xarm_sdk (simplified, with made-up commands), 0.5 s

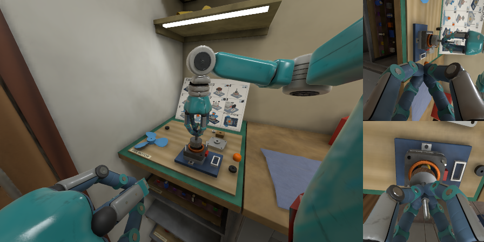R 366 -349 1026, 0 -2 -100, -94 35 -1, 3, tips 0 -7 123, 9 0 123, 0 9 123, -7 0 122. L 265 -92 1077, 46 -76 -46, 74 4 67, 3, tips 0 8 122, 7 0 122, 0 -8 123, -7 0 122. Base. Head -44 24. Camera 143 -64 1228, 66 -63 -41, -69 -72 0
right.set_servo_cartesian([366.0, -348.9, 1026.1, -179.6, -0.9, -110.6])
right.set_gripper_position(20)
right.move_thumb(0.0, -7.3, 122.6)
right.move_index(9.2, 0.0, 123.3)
right.move_middle(0.0, 9.0, 122.8)
right.move_ring(-7.3, 0.0, 121.8)
left.set_servo_cartesian([264.9, -92.1, 1077.5, 124.6, 35.4, 53.3])
left.set_gripper_position(17)
left.move_thumb(0.0, 8.4, 122.0)
left.move_index(7.3, 0.0, 122.1)
left.move_middle(0.0, -7.5, 122.6)
left.move_ring(-7.2, 0.0, 122.1)
base.move(0.0, 0.0, 0.0)
head.move(-43.8, 24.2)

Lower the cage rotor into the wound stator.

right.set_servo_cartesian([362.9, -349.1, 996.0, -179.6, -2.1, -110.6])
right.set_gripper_position(0)
right.move_thumb(0.0, 13.3, 107.9)
right.move_index(-22.8, 2.0, 96.2)
right.move_middle(0.0, -22.0, 97.9)
right.move_ring(17.7, 2.0, 102.8)
left.set_servo_cartesian([264.6, -91.9, 1077.4, 124.6, 35.4, 53.3])
left.set_gripper_position(0)
left.move_thumb(0.0, 6.4, 120.9)
left.move_index(3.8, 0.0, 120.2)
left.move_middle(0.0, -3.3, 120.4)
left.move_ring(-3.8, 0.0, 120.2)
head.move(-43.7, 24.1)
